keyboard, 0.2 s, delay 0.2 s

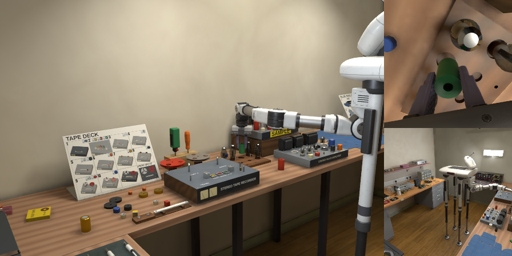R 274 527 1944, 0 100 0, 97 0 -23, 32. Base. Camera 610, -1 21 98, 100 3 0

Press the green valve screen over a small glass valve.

> d37 r27 s5 q1 x31
